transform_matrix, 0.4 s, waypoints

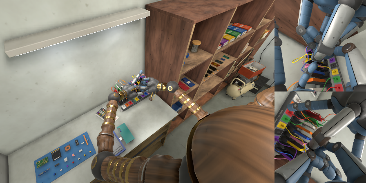R 741 -74 270, 84 38 -39, 49 -21 85, 0, tips 0 33 117, 10 0 176, 0 -8 151, -10 0 176. L 743 -68 248, 22 -90 -38, -97 -26 5, 29, tips 0 24 163, 145 0 158, 0 -24 163, -145 0 158. Base. Camera 138 368 1020, 55 -38 -74, -59 -81 -3
right matrix: -0.234 0.489 0.840 0.741 0.902 -0.213 0.375 -0.074 0.362 0.846 -0.391 0.270; gripper: 0.000; thumb: 0.000 0.033 0.117; index: 0.010 0.000 0.176; middle: 0.000 -0.008 0.151; ring: -0.010 0.000 0.176
left matrix: 0.140 -0.965 0.220 0.743 -0.361 -0.256 -0.897 -0.068 0.922 0.047 -0.384 0.248; gripper: 0.029; thumb: 0.000 0.024 0.163; index: 0.145 0.000 0.158; middle: 0.000 -0.024 0.163; ring: -0.145 0.000 0.158
base: 0.000 0.000 0.000

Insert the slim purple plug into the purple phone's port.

right matrix: -0.234 0.489 0.840 0.741 0.902 -0.212 0.375 -0.074 0.362 0.846 -0.391 0.270; thumb: 0.000 0.035 0.122; index: -0.011 0.000 0.162; middle: 0.000 -0.021 0.139; ring: 0.011 -0.001 0.162
left matrix: 0.140 -0.965 0.220 0.739 -0.361 -0.256 -0.897 -0.049 0.922 0.047 -0.385 0.259; index: 0.147 0.000 0.157; middle: 0.000 -0.025 0.162; ring: -0.146 0.000 0.157
